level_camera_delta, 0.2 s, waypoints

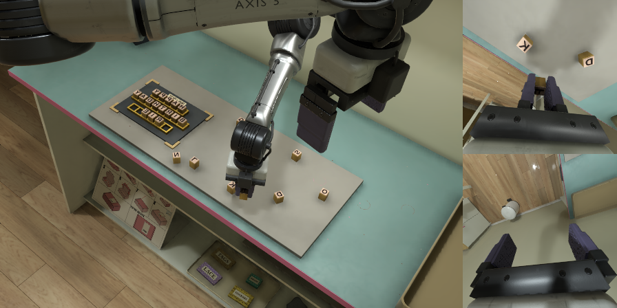R 152 394 430, 0 100 0, 74 0 67, 94. L 93 993 798, 0 100 0, 99 0 -16, 19. Base. Camera 1082, 4 74 68, 100 -6 0

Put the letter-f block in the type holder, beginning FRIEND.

R500500500 L464500542500539500481
